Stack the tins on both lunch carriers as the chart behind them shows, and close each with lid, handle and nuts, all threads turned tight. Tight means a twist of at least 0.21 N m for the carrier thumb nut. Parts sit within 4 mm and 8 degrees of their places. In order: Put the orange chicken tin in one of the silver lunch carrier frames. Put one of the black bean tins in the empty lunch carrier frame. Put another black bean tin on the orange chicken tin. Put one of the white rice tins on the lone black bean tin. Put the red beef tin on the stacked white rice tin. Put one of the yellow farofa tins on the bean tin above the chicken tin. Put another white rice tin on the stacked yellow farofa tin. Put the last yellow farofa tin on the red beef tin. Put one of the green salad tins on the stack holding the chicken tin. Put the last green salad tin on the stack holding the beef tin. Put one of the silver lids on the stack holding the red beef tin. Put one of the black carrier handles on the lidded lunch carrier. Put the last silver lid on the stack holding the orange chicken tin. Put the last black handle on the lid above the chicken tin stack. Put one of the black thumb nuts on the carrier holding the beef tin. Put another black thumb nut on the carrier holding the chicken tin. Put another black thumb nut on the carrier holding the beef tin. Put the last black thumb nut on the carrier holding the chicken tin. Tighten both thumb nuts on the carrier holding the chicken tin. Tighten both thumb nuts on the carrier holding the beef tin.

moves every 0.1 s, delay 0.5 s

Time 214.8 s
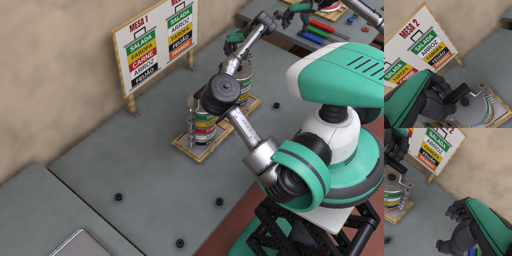C550 R606717557500600500423500564056t515511625i521582625m504582625r488583622l473584609e695709515 L551724527503600501570499429019t515472625i521437625m504439624r487440622l472441609e528685433

L500502500
hold
hold
hold
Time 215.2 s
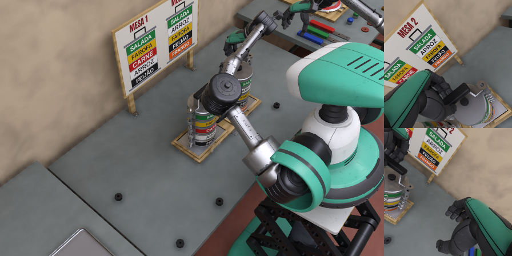C550 R606717557500600500423500564056t515511625i521582625m504582625r488583622l473584609e695709515 L551726527502600499570498429019t515472625i521437625m504439624r487440622l472441609e529685434

L501500500t501480494i500507498m500506498r500504498
L500498500
L500494501498499502500
L500490502496499503500
L501492501
Lm501507497r500502499
